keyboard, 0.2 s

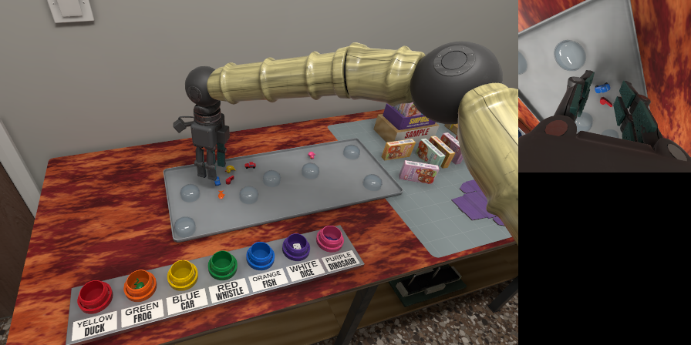R -106 587 691, 1 100 0, 33 0 94, 46. Camera 647, 2 66 75, 100 -3 0

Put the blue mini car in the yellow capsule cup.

> d1 f19 x5
